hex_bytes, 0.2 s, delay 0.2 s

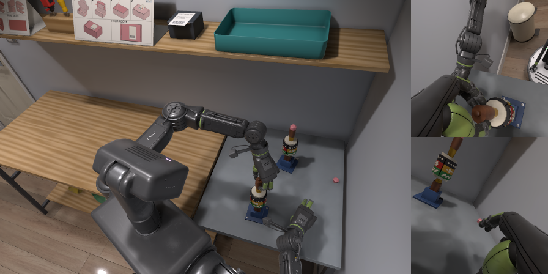R 278 1059 539, 22 86 47, 60 -49 63, 96, tips 15 -12 123, 24 106 124, 6 106 125, -10 40 66, -21 39 59. L 111 878 589, -13 97 23, -47 -26 84, 24, tips 15 -29 124, 24 -68 125, 5 -69 125, -10 -43 56, -22 -42 51. Base. Camera 1889, -8 72 69, 99 11 0

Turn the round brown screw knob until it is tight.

7FC8008018008008000008008008008008008008008008008008008008008008007FE803802801693D30E76800800800800800800800800800800800800800800800800800800
